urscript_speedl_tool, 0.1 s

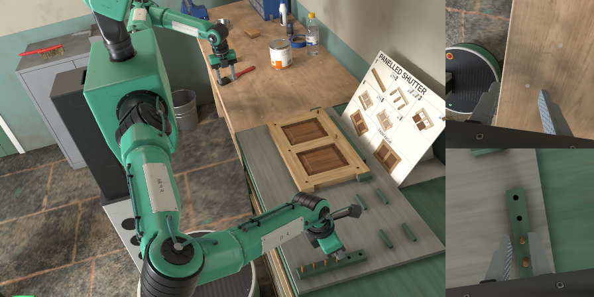R 146 905 605, 33 94 7, 20 0 -98, 22. L -134 841 1482, 1 100 0, 98 -1 20, 50. Base. Camera 1870, -11 64 76, 98 18 0

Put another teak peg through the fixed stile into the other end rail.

speedl(in_tool([-0.021, 0.004, 0.079, 0.00, 0.00, 0.00]), a=5) # right
rq_move(203) # right
speedl(in_tool([0.000, 0.000, 0.000, 0.00, 0.00, 0.00]), a=5) # left
rq_move(140) # left
set_base([0.000, 0.000, 0.00])
